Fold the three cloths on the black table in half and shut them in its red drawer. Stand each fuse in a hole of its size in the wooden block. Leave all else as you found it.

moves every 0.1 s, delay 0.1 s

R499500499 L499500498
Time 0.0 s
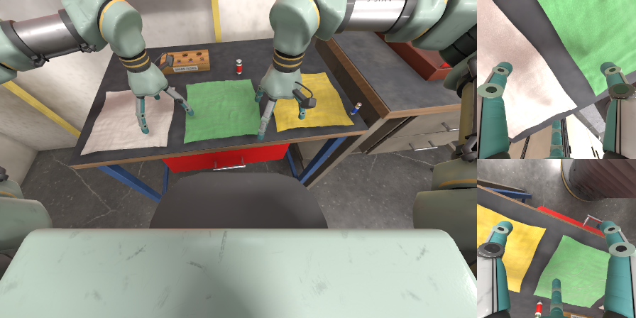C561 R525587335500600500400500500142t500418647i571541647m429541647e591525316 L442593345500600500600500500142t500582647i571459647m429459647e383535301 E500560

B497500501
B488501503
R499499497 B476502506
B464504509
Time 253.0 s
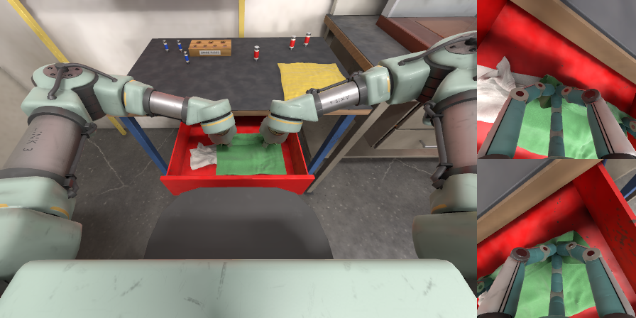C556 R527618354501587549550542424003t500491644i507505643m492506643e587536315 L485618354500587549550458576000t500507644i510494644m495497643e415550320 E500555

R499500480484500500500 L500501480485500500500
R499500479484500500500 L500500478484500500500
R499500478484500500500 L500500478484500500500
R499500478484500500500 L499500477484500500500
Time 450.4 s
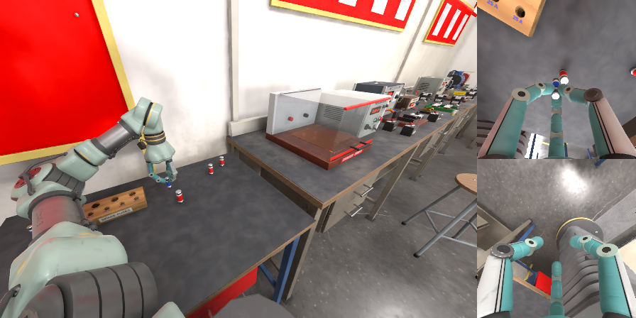C531 R607589263501600500434500425050t500467646i529516647m472517647e625515194 L434597367501600500496500600008t500511645i511494646m489494646e393567316 E540530

L433507499e483495477
L440508499e487492482
L447510499500500501500e490493485
L459513499e494496490
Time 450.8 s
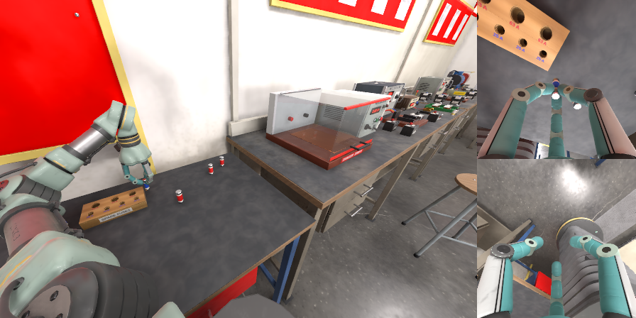C531 R607589263501600500434500425050t500467646i529516647m472517647e625515194 L413600367501600500497500600008t500511645i511494646m489494646e386568306 E540530

L470515499e497498495
L483512498e499499498
L492507498
hold
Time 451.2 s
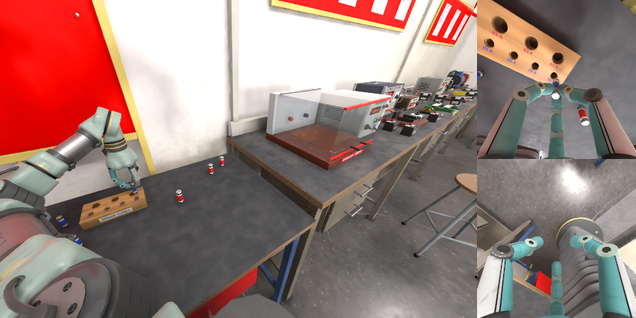C531 R607589264501600500434500425050t500467646i529516647m472517647e625515194 L402604368500600500497500600008t500511645i511494646m489494646e383567301 E540530

hold
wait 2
L500500497
L501501496
L502503495
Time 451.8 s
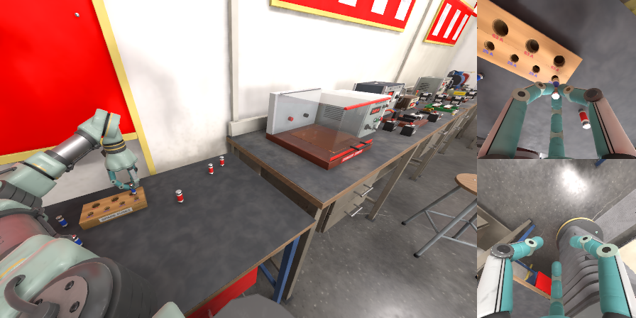C531 R607589264501600500434500425050t500467646i529516647m472517647e625515194 L401605367500600500497500600008t500511645i511494646m489494646e383566300 E540530

L502505496e502497504
L501506497
L500506497
L500505498
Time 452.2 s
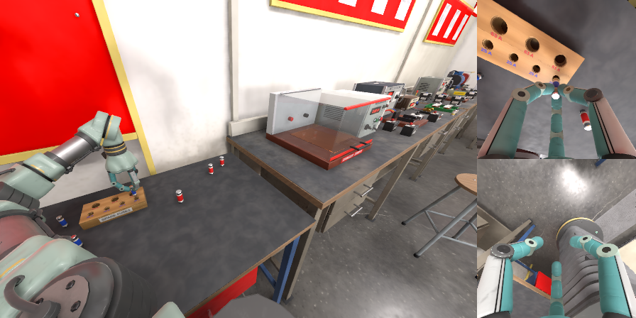C531 R607589264501600500434500425050t500467646i529516647m472517647e625515194 L401607367500600500497500600008t500511645i511494646m489494646e382566299 E540530

L500505498
L501504498e503496507
L501504498
L501503498
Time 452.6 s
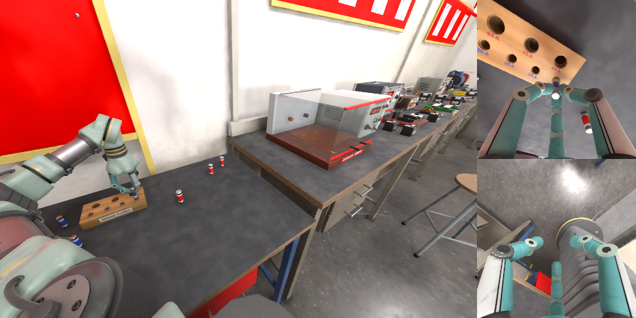C531 R607589264501600500434500425050t500467646i529516647m472517647e625515194 L401609367500600500497500600008t500511645i511494646m489494646e382566299 E540530

L500502498
L500502498
L500503498
L500504498
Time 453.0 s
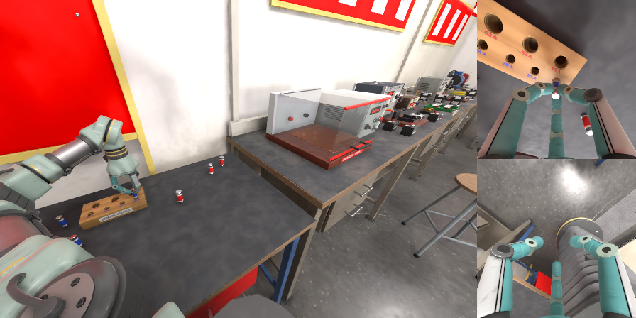C531 R607589264501600500434500425050t500467646i529516647m472517647e625515194 L401610367500600500497500600008t500511645i511494646m489494646e382565298 E540530

L500504498
L500505498
L500505499
L500505499
